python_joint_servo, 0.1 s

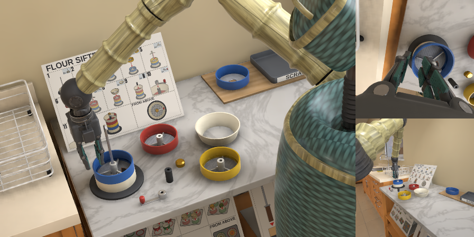R joints 127 1 29 86 -32 -49 74, 812 19 117, 0 0 -100, -55 -83 0, 30. Torso joints 628. Camera -258 927 1208, 51 -63 -58, -82 -56 -11
arm.servo_j([2.212, 0.014, 0.509, 1.508, -0.565, -0.853, 1.289])
arm.gripper.move(0.030)
torso.move(0.628)

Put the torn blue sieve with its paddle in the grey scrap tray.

arm.servo_j([2.205, 0.011, 0.506, 1.506, -0.565, -0.847, 1.290])
